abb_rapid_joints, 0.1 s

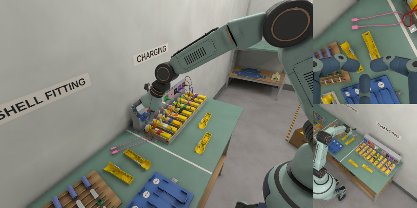R joints -13 21 95 9 30 157, 585 167 235, 41 21 -89, -78 -42 -46, 18, tips 0 -17 132, 15 9 133, -15 8 132. Torso joints 268. Base. Camera 172 590 679, 52 -67 -53, -80 -59 -4
MoveAbsJ [-13.2,21.3,94.8,9.5,29.8,157.4], vmax, fine, tool0;
g_MoveTo 18.4;
Set_thumb [0.0,-17.2,132.3];
Set_index [14.8,8.6,132.8];
Set_middle [-15.1,8.5,132.3];
Set_torso [268.0];
Set_base [0.0,0.0,0.0];

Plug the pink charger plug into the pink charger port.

g_MoveTo 18.7;
Set_thumb [0.0,-17.3,132.4];
Set_index [14.9,8.7,132.7];
Set_middle [-15.8,9.1,132.1];
Set_base [0.8,22.9,0.0];
